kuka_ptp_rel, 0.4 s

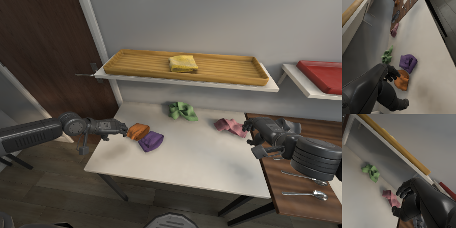R joints 101 75 -119 140 -161 54 -97, 411 -232 281, 33 6 -94, 93 16 34, 30, tips 15 24 124, 21 69 125, 4 69 125, -13 70 121, -27 71 110. L joints 58 78 -84 109 81 -30 -36, 420 335 142, 24 16 -96, -50 86 2, 64, tips 15 -7 124, 21 -86 125, 4 -86 125, -13 -87 121, -27 -89 109. Torso joints 394. Base. Head 8 46. Camera 71 11 708, 69 10 -72, 14 -99 0

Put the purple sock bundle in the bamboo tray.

R: PTP_REL {A1 -0.09, A2 -0.02, A3 -0.04, A4 -0.03, A5 -0.16, A6 -0.02, A7 0.09}
R: GRIP(30.8)
L: PTP_REL {A1 -20.29, A2 -11.94, A3 25.68, A4 -2.11, A5 -8.03, A6 -7.04, A7 7.39}
L: GRIP(63.5)
